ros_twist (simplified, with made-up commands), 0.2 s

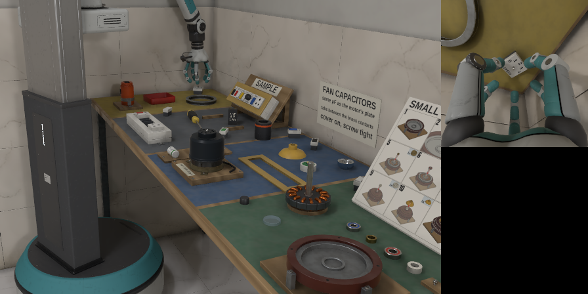R 678 59 70, 7 0 -100, 78 62 6, 66, tips 0 -41 147, 39 -12 147, 24 33 147, -24 33 147, -39 -12 147. Base. Camera -968 -1680 544, 68 66 -32, 70 -72 2

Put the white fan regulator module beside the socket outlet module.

twist: {linear: {x: -0.002, y: -0.002, z: -0.033}, angular: {x: -0.03, y: 0.25, z: 0.00}}
gripper: {position: 0.066}
thumb: {thumb_x: 0.000, thumb_y: 0.000, thumb_z: 0.000}
index: {index_x: 0.000, index_y: 0.000, index_z: 0.000}
middle: {middle_x: 0.000, middle_y: 0.000, middle_z: 0.000}
ring: {ring_x: 0.000, ring_y: 0.000, ring_z: 0.000}
little: {little_x: 0.000, little_y: 0.000, little_z: 0.000}
cmd_vel: {linear: {x: 0.000, y: 0.000}, angular: {z: 0.00}}
